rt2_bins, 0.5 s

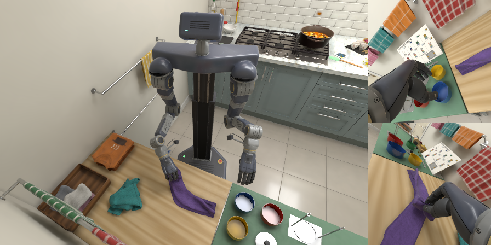R 429 -100 868, 22 18 -96, 74 61 28, 0, tips 19 38 125, 21 54 127, 5 48 126, -13 47 122, -27 49 110. L 429 253 1003, 18 -2 -98, -98 8 -18, 47, tips 15 -16 125, 21 -78 125, 4 -78 125, -13 -78 122, -28 -80 109. Base. Camera 883 104 1899, -64 -17 -75, -19 98 -6

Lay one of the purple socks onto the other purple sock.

0 111 121 111 131 125 117 255 128 128 128 128 128 128 128 128 128 128 128 128 128 128 128 128 128 128 128 128 128 130 128 128 128 128 128 128 128 128 128 128 128 128 128 128 128 128 128 128
